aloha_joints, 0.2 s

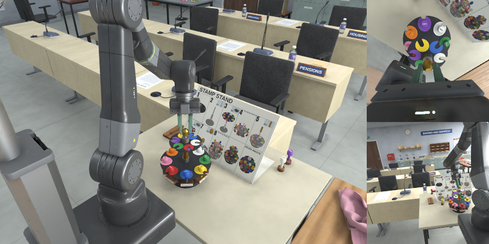R joints -22 21 107 -6 64 -19, 385 42 246, -17 -17 -97, 70 -71 0, 25. Torso joints 524. Base. Camera -223 -562 850, 59 59 -55, 70 -71 -2
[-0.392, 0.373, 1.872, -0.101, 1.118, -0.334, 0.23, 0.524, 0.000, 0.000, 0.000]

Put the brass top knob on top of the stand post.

[-0.392, 0.384, 1.878, -0.102, 1.101, -0.331, 0.00, 0.524, 0.000, 0.000, 0.000]
